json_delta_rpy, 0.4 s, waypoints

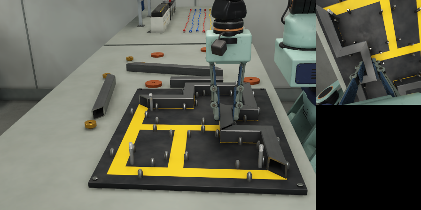R 281 349 909, 0 1 -100, 100 -1 0, 29. Base. Camera 328 1170 1251, 13 -92 -37, -99 -12 -5

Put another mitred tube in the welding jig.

{"arm": {"position": {"x": 0.3, "y": -0.2, "z": -5.3}, "grip": 0.01}, "base": {"forward": 0.0, "left": -0.1, "turn_left": 0.0}}
